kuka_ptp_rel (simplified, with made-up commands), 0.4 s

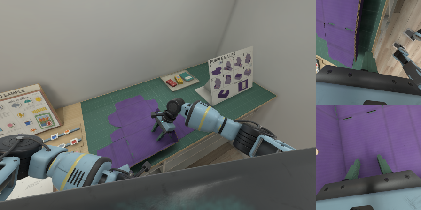R joints 56 24 -64 78 78 -73 -69, 441 -56 18, -17 48 -86, 94 33 0, 50. L joints 72 21 -115 129 31 -98 46, 248 91 32, 36 11 -93, -87 -31 -38, 0. Torso joints 506. Base. Camera 104 -13 630, 67 -10 -74, -16 -99 0

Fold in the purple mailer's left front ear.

R: PTP_REL {A1 0.03, A2 -0.07, A3 -0.03, A4 -0.08, A5 -0.02, A6 -0.01, A7 0.02}
R: GRIP(50.0)
L: PTP_REL {A1 1.90, A2 4.00, A3 1.36, A4 -1.06, A5 2.88, A6 5.66, A7 -4.62}
L: GRIP(0.1)
